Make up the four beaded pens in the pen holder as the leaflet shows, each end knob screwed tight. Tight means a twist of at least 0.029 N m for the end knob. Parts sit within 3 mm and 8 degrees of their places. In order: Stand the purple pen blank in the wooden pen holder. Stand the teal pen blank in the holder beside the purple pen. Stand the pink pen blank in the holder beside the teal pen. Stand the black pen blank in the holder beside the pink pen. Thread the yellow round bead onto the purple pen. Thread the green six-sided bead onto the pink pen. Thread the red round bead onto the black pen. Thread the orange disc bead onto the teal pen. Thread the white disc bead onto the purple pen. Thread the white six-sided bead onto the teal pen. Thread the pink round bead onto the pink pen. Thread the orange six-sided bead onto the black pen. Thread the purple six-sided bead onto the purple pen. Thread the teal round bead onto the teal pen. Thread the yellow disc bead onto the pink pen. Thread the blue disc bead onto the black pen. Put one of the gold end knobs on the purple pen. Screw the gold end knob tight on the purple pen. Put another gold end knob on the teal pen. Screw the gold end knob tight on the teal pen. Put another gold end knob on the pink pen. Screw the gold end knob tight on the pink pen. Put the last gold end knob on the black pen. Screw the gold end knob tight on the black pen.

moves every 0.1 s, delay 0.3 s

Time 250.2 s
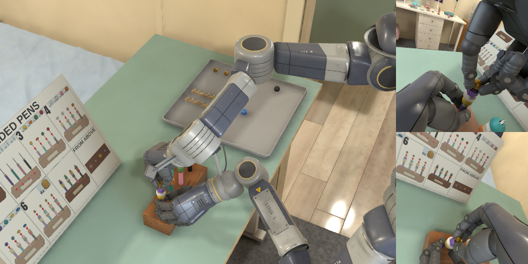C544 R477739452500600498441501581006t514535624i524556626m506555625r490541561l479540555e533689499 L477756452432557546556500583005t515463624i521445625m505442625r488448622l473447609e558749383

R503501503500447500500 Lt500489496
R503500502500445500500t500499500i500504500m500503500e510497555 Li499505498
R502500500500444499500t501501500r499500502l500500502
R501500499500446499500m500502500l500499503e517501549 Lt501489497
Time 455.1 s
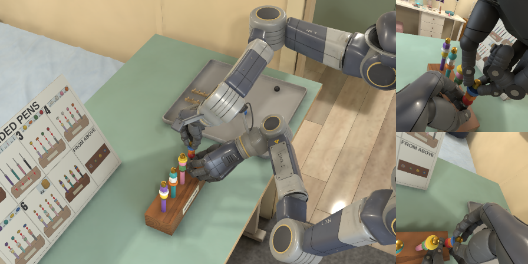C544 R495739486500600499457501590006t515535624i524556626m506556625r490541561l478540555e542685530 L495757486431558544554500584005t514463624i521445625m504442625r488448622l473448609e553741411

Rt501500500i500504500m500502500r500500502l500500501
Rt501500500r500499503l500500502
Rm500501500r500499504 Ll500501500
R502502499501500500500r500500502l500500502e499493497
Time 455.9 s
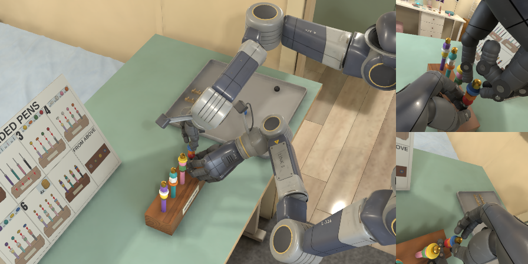C544 R495739486500600500473500596015t515532624i524562626m506562625r491540564l478540557e540681526 L495757486431557544554500584005t515463624i521445625m504442625r488448622l473447609e553742411

R502500500500444500500l500499501e534491543
R502501500500444500500
R502500499499446500500e540499538
R501500499499452500500
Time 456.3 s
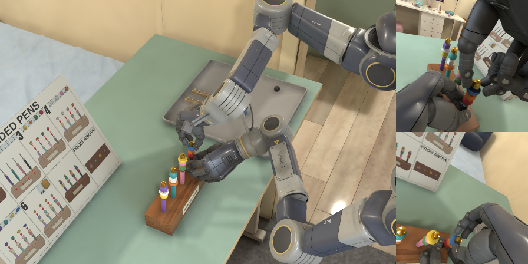C544 R495739486501600501425500567016t515532624i524562626m506562625r491540565l479540559e548676538 L495756486431557544554500584005t515463624i521445625m504442625r488448622l473448609e553742411

R501500499499457501500e528502521
R500500499499460501500
R500499500499463500500
R499499499499464500500
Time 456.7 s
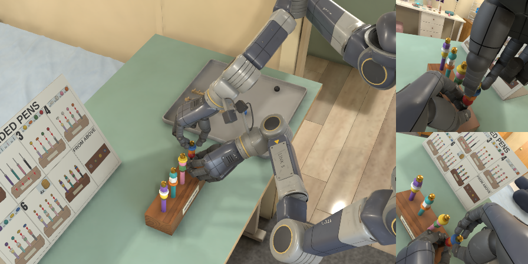C544 R496740486501600501400501494016t515532624i523562626m506562625r491540565l478539559e563675553 L495756486431557544554500584005t515463624i521445625m504442625r488448622l473448609e553742411

R500500499499464501500
R500501499499462501500e496540497
R500500499500460501500e487547488
R501501499500457500500t500505500i500494500m500496500e479540480
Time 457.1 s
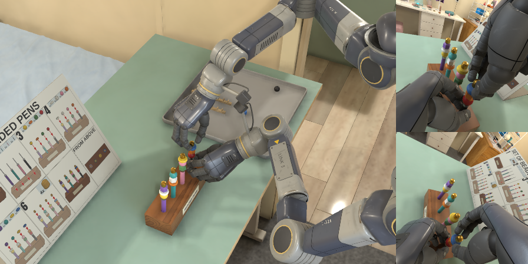C544 R496739486500600501419501441016t515532624i523562626m506562625r491540565l478539559e570680558 L495756486431557544554500584005t515463624i521445625m504442625r488448622l473448609e553742411

R501502499501451500500
R501501499501467500500i500494499m500496500
R501500498501509500500t500504500i500494499m500496500
R502500500501540500500t500501500i500498500m500501500e524494520
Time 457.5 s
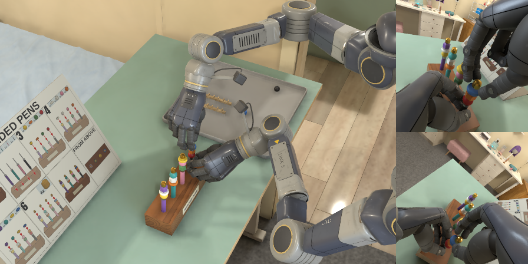C544 R496739486499600499467499406014t515532624i523561626m506561625r491540565l478539559e566697554 L495756486431557544554500584005t515463624i521445625m504442625r488448622l473448609e553742411

R503500501500547501500t500505498i500498499m500499499r499500499l501500499
R502501500500545501500t501505498r499500498l501500497
R500501498500542500500t501506498i499497499m500496499r500500497
R500501497500540500500m500497500e502488503
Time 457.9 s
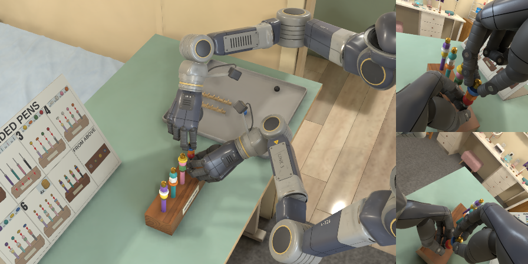C544 R495739486500600500467500406007t515535625i524556626m506558625r491540565l478539559e565698553 L495757486431558544554500584005t515463624i521445625m504442625r488448622l473448609e553742411

R501501498500540500500m500497500r500501498l500501498
R502501499500541500500r500501498
R501501499500543500500
R501501499500546500500e470493479
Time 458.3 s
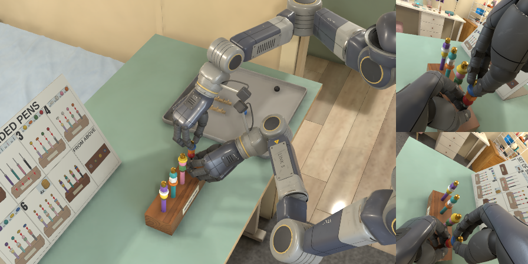C544 R496739486500600500417500444005t515536624i524556625m506558625r490540563l479539557e571693558 L495757486431558544554500584005t515463624i521445625m504442625r488448622l473448609e553742411

R500501498501551500500
R500501498501554500500e458497462
R500501498500556499500
R501501499500556499500t501503500i500499500m500499500e463489453
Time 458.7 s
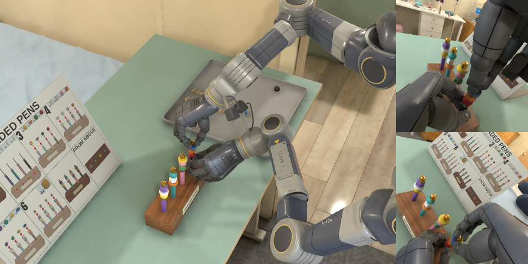C544 R496739486500600500400500506005t515536624i523555625m506557625r490541561l479540555e563691553 L495757486431557544554500584005t514463624i521445625m504442625r488448622l473448609e553742411

R502501499501556499500t500501500i500499500m500499500e468470455
R502500498501535499500t500499500i500502500m500502500e482457470
R501500498500491500500t500498500i500503500m500503500e502461499
R502501500500458500500t500496500i500504500m500505500
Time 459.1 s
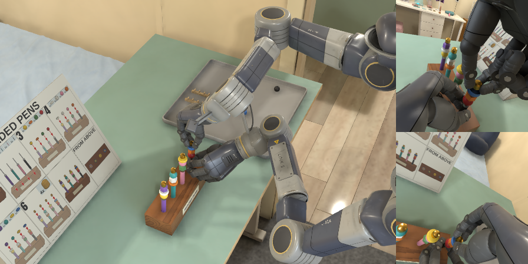C544 R495739486500600500436500577005t514536624i523555625m506557625r490541561l479540555e546689536 L495757486431558544554500584005t514463624i521445625m504442625r488448622l473448609e553742411

R503501502500446499500i500504500
R502500501500444499500m500502500
R501499499500443500500i500502500e540500543
R501499498499446501500i500502500r500500502l500500502
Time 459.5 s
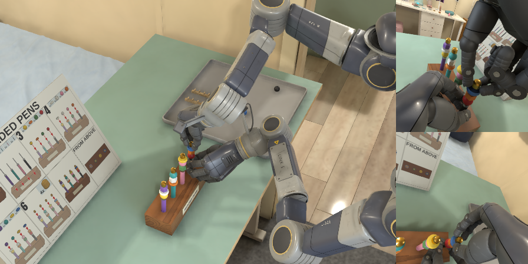C544 R495739485500600501436500577011t514533625i524558626m506560625r490541561l479540555e545675534 L495757485431557544554500584005t515463624i521445625m504443625r488448622l473448609e553742411

R501499499499453501500l500499503e534502528
R501500499499458501500t501500500r500499504
R500500499499460501500m500501501r500500502l500499502
R500499499499462501500r500500502
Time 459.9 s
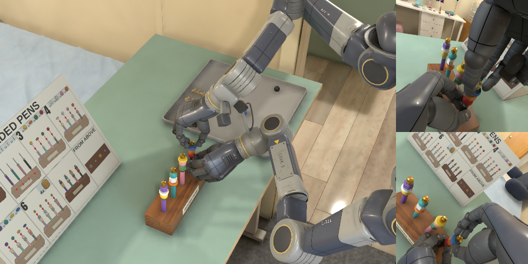C544 R496740486501600501400501506015t514531625i524561626m506562625r490541561l479540556e561675551 L495756486431557544554500584005t515463624i521445625m504442625r488448622l473448609e553742411

R500499499499464501500
R499499499500463501500l501500501e500534501
R500500499500461501500r500500501e491549492
R501500498500458500500t500504500i500497500m500496500e485552484
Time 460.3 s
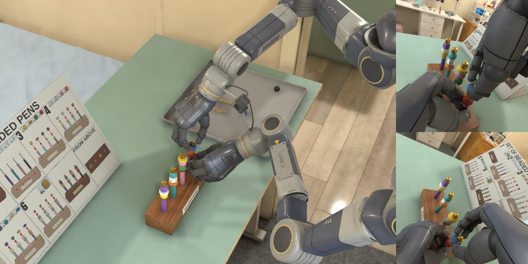C544 R496740486500600501414501448016t515531625i524562626m506563626r490540565l478539559e570678557 L495757486431557544554500584005t515463624i521445625m504442625r488448622l473448609e553742411

R501501499500453500500t500506500i500494500m500494500
R501502499500451500500t500506500m500494500
R501501499500483500500t500506500i500494500m500494500
R501501499501525500500t500501499i500494499m500499499
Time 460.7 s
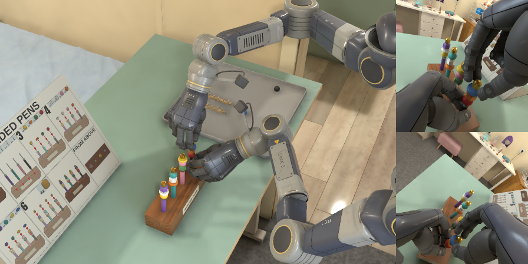C544 R496739486499600500457500410015t515532625i524562626m506562626r490540566l479539559e567697555 L495756486431558544554500584005t515463624i521445625m504442625r488448622l473448609e553742411

R503501501501545500500t500504498i500498499m500497498e527494522
R503501500501546501500t501507498i499498499m500495498r500500499l500500499
R501500499500544501500m500495498r500500497l500500498
R500500498500543500500l500500497e508490507
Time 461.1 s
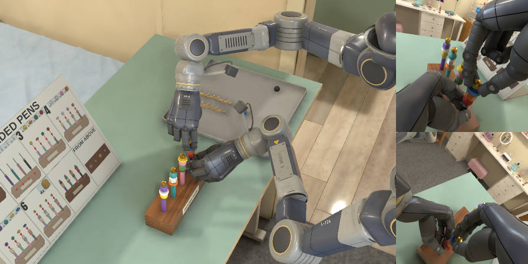C544 R495739486500600500477500403007t515535625i524556626m507558627r490540566l479539560e564700551 L495757486431558544554500584005t515464624i521445625m504443625r488448622l473448609e553742411

R501501498500542500500r500500497
R502501498501542500500
R502501498501543500500r499501498l500501498
R501501498501545501500
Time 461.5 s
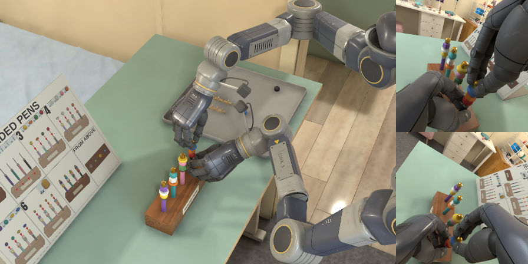C544 R496739486500600500427500432007t514536625i524556626m507559627r490540564l479539558e571696557 L495757486431557544554500584005t514463624i521445625m504442625r488448622l473448609e553742411

R501501498501550500500e464494473
R501501498500554500500
R500501498501555500500e459499459
R501501498501555499500t501505499m499496499e461494454
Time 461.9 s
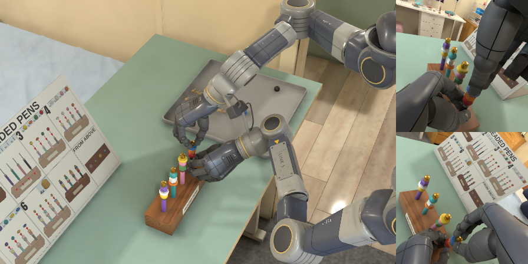C544 R496739486500600500400500498007t515536625i524556626m507559626r490541561l479540555e564693553 L495757486431557544554500584005t514463624i521445625m504442625r488448622l473448609e553742411

R502501497501556499500t500502500i500499500m500499500e466477456
R501501498501548500500t500499500i500501500m500501500e473464461
R501500498501509500500t500498500i500503500m501503500e493463488
R501500499500468500500t500496500i500504500m500504500
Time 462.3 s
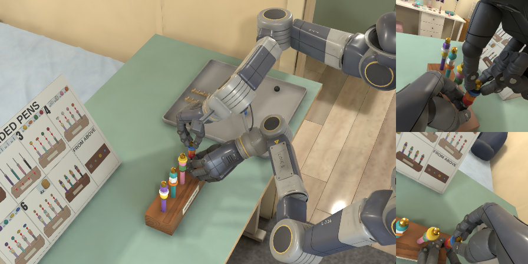C544 R496739486500600499430501572007t515535625i524555626m507558626r490541561l478540555e548692537 L495757486431558544554500584005t514463624i521445625m504442625r488448622l473448609e553742411

R503500501500448499500t500496500i500505500m500505500e526486538
R502499501500444500500t500497499i500506500m500503499r500500502l500500502
R502500500500443501500t501499499i500503500m500501499e539495543
R501500499500444501500m500499499
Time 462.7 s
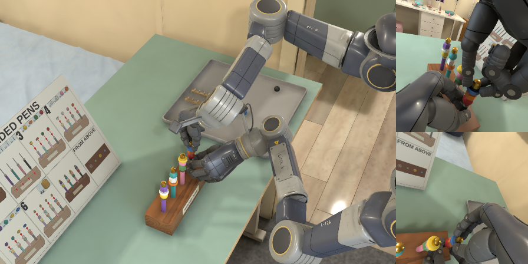C544 R495740485500600500443500582011t514533625i524558626m507561626r490541561l478540555e544679533 L495757485431557544554500584005t515464624i521445625m504443625r488448622l473448609e553743411

R501500499500450500500r500500502l500500502e536502531
R501500499499456500500r500500502
R500499499499460501500r500500502e522502515
R500499499499462501500
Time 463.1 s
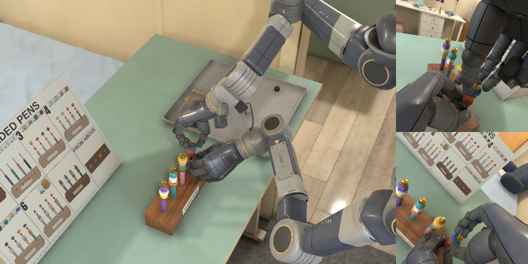C544 R496740486501600501403500523017t515531625i524563626m507564626r490541563l478540557e560677550 L495756486431557544554500584005t515463624i521445625m504443625r488448622l473448609e553742411

R499499499499463501500r500499501l501499501
R499499499499463501500
R500499499499462501500r500499501e495537496
R501500499500460501500e488546488
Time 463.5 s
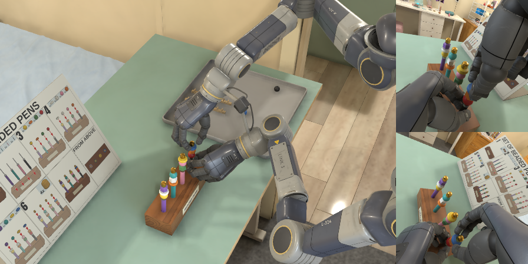C544 R496740486501600501408501460017t515531624i524562626m507563625r490541565l478540558e569679557 L495757486431557544554500584005t515463624i521445625m504443625r488448622l473448609e552743411

R501501499500456501500
R501502499500450500500
R501500499500456500500
R501500498500476500500
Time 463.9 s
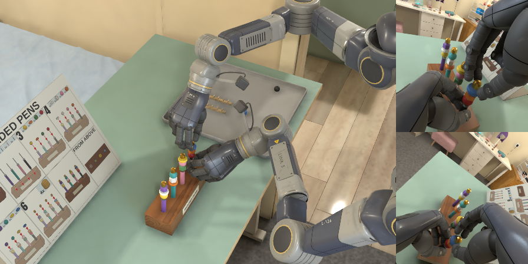C544 R496739486500600500451500413017t515531624i524562626m507563625r490540566l479539559e568694556 L495756486431558544554500584005t515463624i521445625m504443625r488448622l473448609e553742411

hold
R501500500
hold
Rt500505500i500494500m499495500
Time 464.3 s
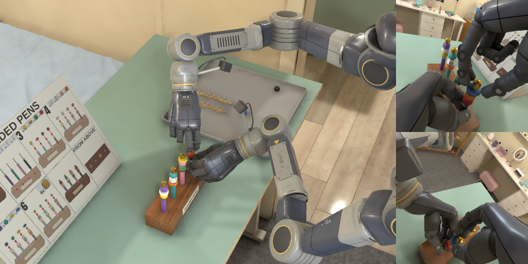C544 R496739486500600499504499400017t515531624i524562626m507563625r490540566l479539559e558698547 L495757486431558544554500584005t515463624i521445625m504443625r488448622l473448609e553742411

R500501498502500501500
R500501499502510500500t500505500i500493500m500495500
R501500499501532500500t500505500i500493500m500495500e520497518
R501500500500547500500t500502499i500497499m500499499
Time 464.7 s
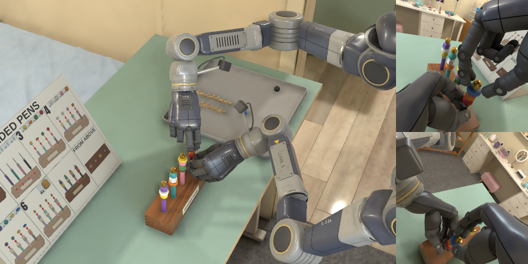C544 R496739486500600499506499400015t515532624i524561626m507562625r490540566l479539559e558698547 L495757486431558544554500584005t515463624i521445625m504442625r488448622l473448609e553742411

R502500500500548500500t501505498i499497498m500498498r500501498l500500499e526490521
R501501499500545501500i499499498r500500497l500500498
R501501498500542501500l501500497
R501500498500540500500m500498500r500500497
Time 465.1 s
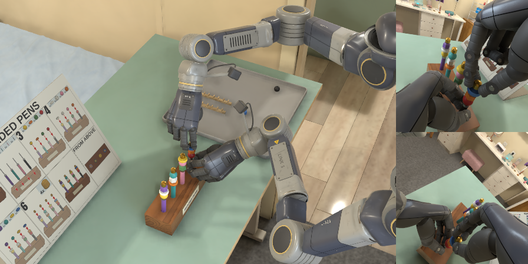C544 R495739486500600501466501406006t514535625i525555627m506558626r490540566l479539559e565697553 L495757486431558544554500584005t515463624i521445625m504442625r488448622l473448609e553742411

R502500498500540499500
R501501498500541500500t501504499r500501498l500501498
R501500498500543500500
R501500498500546500500
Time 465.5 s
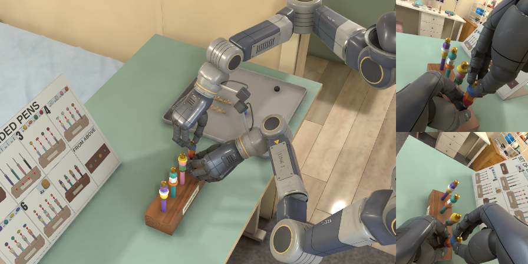C544 R495739486501600501417501445007t515535624i524556625m507559625r490540563l479539557e570690558 L495756486431557544554500584005t515463624i521445625m504442625r488448622l473448609e553742411

R500500499500551500500
R500500499500554500500e460498462
R501500498501556500500
R501501498501556499500t501502500i500499500m500498499e463494453
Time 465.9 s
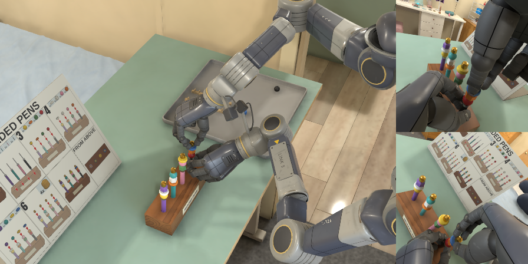C544 R496739486501600500400501506007t515535624i524556625m507559626r490541561l479540555e562687552 L495756486431557544554500584005t515463624i521445625m504442625r488448622l473448609e553742411

R502501498501556499500t500501500i500499500m500501500e469477454 Le499499500
R502500499501535499500t500499500i500502500m500502500e482461468
R501499499500492499500t500498500i500503500m500503500e503462500
R501500500500459499500t500497500i500504500m500504500
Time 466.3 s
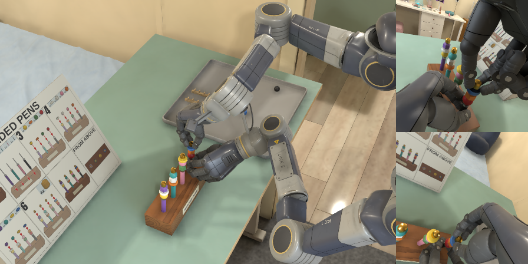C544 R495739486500600499436501577007t514535624i524556625m507558626r490541561l479540555e546687536 L495757486431558544554500584005t515463624i521445625m504442625r488448622l473448609e553742411

R503501502500446500500
R503501501500444500500t500498499i500502500
R502500499500444500500t501500500i500503500r500500502l500500502e539500542
R501500498500447500500
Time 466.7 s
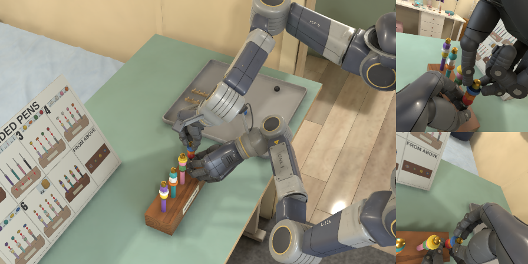C544 R495739485501600500436501577013t514532625i524558625m507561625r490541561l479540555e546674534 L495756486431557544554500584005t515463624i521445625m504443625r488448622l473448609e553742411

R501500499499453500500m500499500e533503528
R501500499499457500500r500500502l500500502
R500500500499460500500r500500502
R499499499499463501500r500500502
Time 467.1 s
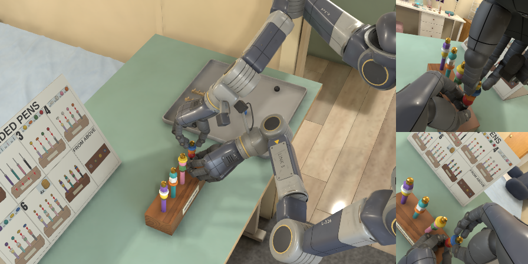C544 R496739486501600501401501516016t515531624i524561625m507563626r490541562l478540556e561674551 L495757486431557544554500584005t515463624i521445625m504442625r488448622l473448609e553742411

R499499499499464501500r500500502l500500501
R500500499500463500500e500535501
R501500499500460500500e492548493
R501501499500457500500t500504500i499496500m500496500l501499501e485551484
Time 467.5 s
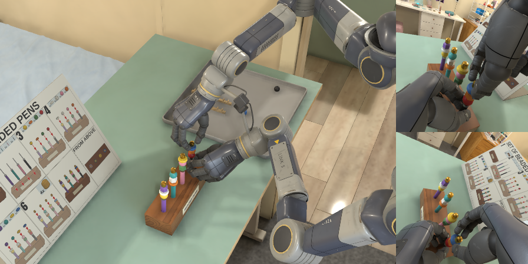C544 R496739486501600501414502448016t515532625i524562625m507562626r490541565l478540558e569678557 L495757486431557544554500584005t515463624i521445625m504442625r488448622l473448609e553742411

R501502500500452500500t500506500i499495500m500494500
R501501499500452500500i500495500
R501500498500486500500t500505500i500495500m500499500
R501501499501529500500t500503499i500499500m500498499
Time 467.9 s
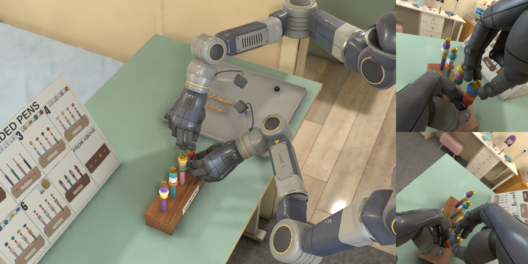C544 R495739486500600501458501409015t515532625i524562625m507562626r490541566l478540559e566696554 L495757486431557544554500584005t515463624i521445625m504442625r488448622l473448609e553742411

R503501501501547501500t501506498i499498499m500497498r500500498l500500498e527494522
R502500500500547501500t501505498m499495498r500500497
R501500499500545500500m499496498l500500497
R500500497500543500500r500500497e506490506
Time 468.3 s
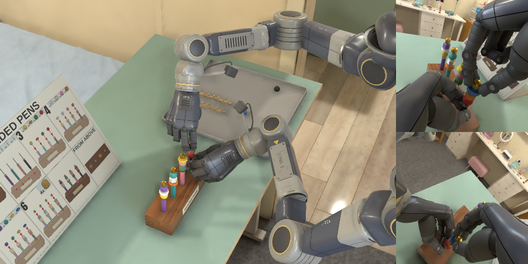C544 R495739486501600501475501403007t515536625i524557626m507559626r490541566l479539560e563700551 L495757486431558544554500584005t515463624i521445625m504443625r488448622l473448609e553742411

R501500497500541501500
R501500498500542500500r500501498l500501498
R501500499500544500500
R501501499500546500500e473491482
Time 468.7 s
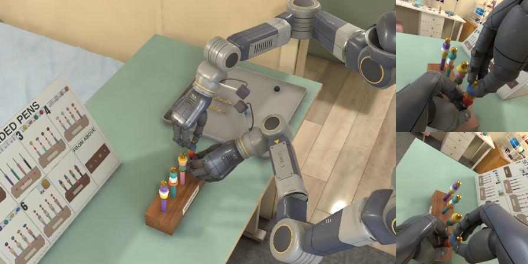C544 R495739486501600501420501440007t515536625i523557625m506558625r490540563l479539557e570695557 L495756486431557544554500584005t515463624i521445625m504442625r488448622l473448609e553742411

R501501498501550500500
R500500498501554500500
R500500498500556500500e460500458
R501501498500557499500t501503499i500499500m500499500e463490456
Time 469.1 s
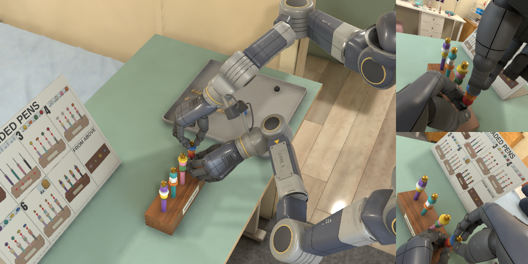C544 R496739486501600500400501493007t515536625i523557625m506558625r490541561l478540555e563692553 L495757486431557544554500584005t515463624i521445625m504442625r488448622l473448609e553742411

R502501499501556498500t500501500i500499500m500499500e467472456
R502500498501542499500t500499500i500501500m500501500e477460465 Le500500500
R501499499501501500500t500498500i500503500m500503500e498461495
R501500500500463500500t500497500i500505500m500504500e516473523
